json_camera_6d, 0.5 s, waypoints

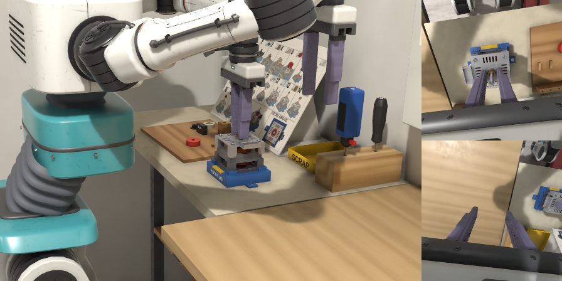R 204 -89 1265, -2 95 32, -41 -30 86, 64. L 68 -21 1549, -2 95 32, -42 -29 86, 24. Base. Camera 575, 2 -95 -31
{"right": {"position": [0.204, -0.089, 1.265], "rotation": [-0.910, 0.112, -0.400, -0.415, -0.295, 0.861], "gripper": 0.064}, "left": {"position": [0.068, -0.021, 1.549], "rotation": [-0.906, 0.114, -0.408, -0.423, -0.295, 0.857], "gripper": 0.024}, "base": [0.000, 0.000, 0.000]}

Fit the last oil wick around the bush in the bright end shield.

{"right": {"position": [0.204, -0.090, 1.265], "rotation": [-0.910, 0.113, -0.400, -0.415, -0.295, 0.861], "gripper": 0.064}, "left": {"position": [0.068, -0.043, 1.542], "rotation": [-0.902, 0.120, -0.415, -0.431, -0.293, 0.853], "gripper": 0.025}, "base": [0.000, 0.000, -0.001]}
